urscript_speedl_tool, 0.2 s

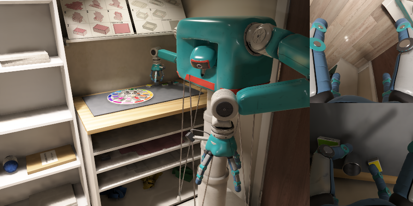R 0 480 1783, 0 100 1, -99 0 15, 43, tips 0 -28 124, 96 0 109, 0 28 123, -95 0 110. L 171 442 581, 0 100 0, -44 0 90, 126, tips 0 73 123, 73 0 123, 0 -73 123, -73 0 123. Base. Camera 550, -1 35 94, 100 4 0

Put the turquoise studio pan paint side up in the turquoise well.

speedl(in_tool([-0.176, -0.232, 0.000, -0.02, 0.02, 1.07]), a=5) # right
rq_move(167) # right
set_thumb([0.000, 0.000, 0.000]) # right
set_index([0.000, 0.000, 0.000]) # right
set_middle([0.000, 0.000, 0.000]) # right
set_ring([0.000, 0.000, 0.000]) # right
speedl(in_tool([0.000, 0.000, 0.000, 0.00, 0.00, 0.00]), a=5) # left
rq_move(0) # left
set_thumb([0.000, 0.000, 0.000]) # left
set_index([0.000, 0.000, 0.000]) # left
set_middle([0.000, 0.000, 0.000]) # left
set_ring([0.000, 0.000, 0.000]) # left
set_base([0.000, 0.000, 0.00])
